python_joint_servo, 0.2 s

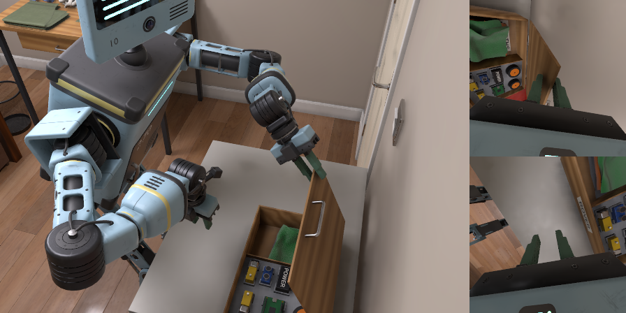R joints 129 62 -112 141 88 -70 1, 334 -212 172, 5 16 -99, 97 -22 1, 32. L joints 109 4 -75 86 44 -79 163, 609 -97 310, 69 -26 -68, 70 1 71, 21. Torso joints 439. Base. Camera 642 -878 1096, -22 69 -69, 96 29 -2
right.servo_j([2.256, 1.086, -1.956, 2.463, 1.539, -1.218, 0.011])
right.gripper.move(0.032)
left.servo_j([1.898, 0.074, -1.311, 1.499, 0.776, -1.374, 2.853])
left.gripper.move(0.021)
torso.move(0.439)
base.move(0.000, 0.000, 0.000)

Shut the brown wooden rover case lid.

right.servo_j([2.342, 1.114, -1.918, 2.404, 1.670, -1.321, -0.142])
left.servo_j([1.869, 0.075, -1.289, 1.549, 0.741, -1.416, 2.866])
left.gripper.move(0.017)
torso.move(0.438)
